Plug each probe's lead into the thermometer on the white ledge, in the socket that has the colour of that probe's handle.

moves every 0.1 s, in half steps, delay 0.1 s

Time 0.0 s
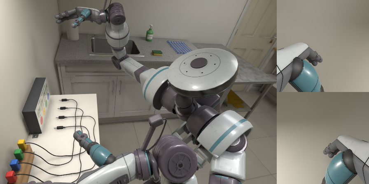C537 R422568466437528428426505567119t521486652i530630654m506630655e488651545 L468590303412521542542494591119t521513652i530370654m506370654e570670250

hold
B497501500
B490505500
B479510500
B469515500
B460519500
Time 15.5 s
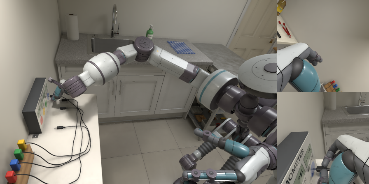C537 R404665438441581496494500600000t524543632i528570635m509556578e519600488 L548590314412521542542494591119t521514652i530370654m506370654e650670262

Rt502511495i502489494
Rt502513494i503487493
Rt502514494i503486492
Rt503516493i503484491
hold
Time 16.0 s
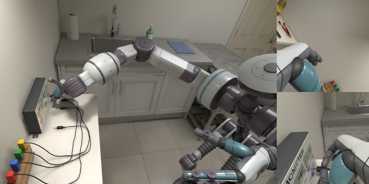C537 R404665438441581496494500600000t524543632i529570635m509556578e519600488 L548590314412521542542494591119t521514652i530370654m506370654e650670262

Rt503515494i502486492
Rt503513494i503487492
Rt503515493i503485491
Rt503513494i502487492
R492500499t504517491i502483489
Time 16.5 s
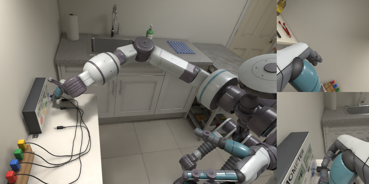C537 R404665438441581496494500600000t523543633i529570636m509556578e519600488 L548590314412521542542494591119t521514652i530370654m506370654e650670262

R490500499t504520489i502480487
R490502499t505518491i504482489
Rt503514493i503486492
Rt501504498i501496498
Rt500499500i499500500
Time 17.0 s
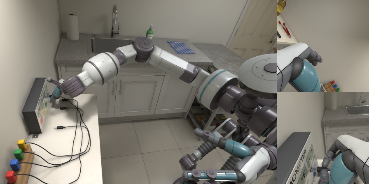C537 R403665438441581496494500600000t523543633i527570636m509556578e519600487 L548590314412521542542494591119t521514652i530370654m506370654e650670262

Ri499501500
Rt500499500i499501500
Rt500499500i500501500
Rt501497500i500503499
Rt501497500
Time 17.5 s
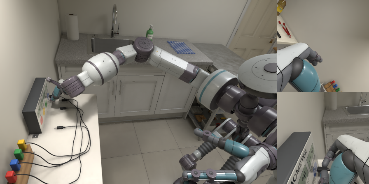C537 R402665438441581496494500600002t522541633i527572636m509556578e518600487 L548591314412521542542494591119t521514652i530370654m506370654e650670262

hold
Rt501500500i499502500m500499506
R504500501t501502500m500498509
R518502505i500501500m500499510
R529504508m500499508
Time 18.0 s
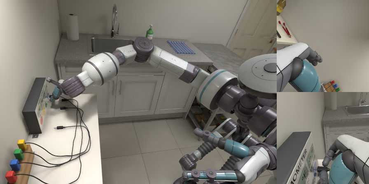C537 R403665438441581496494500600005t524539633i527575635m509555583e518600487 L548591314412521542542494591119t521514652i530370654m506370654e650670262

R521502507m500500506
hold
R500500498
Rt500501500i500498500m500500501
Rt500504500i500495500
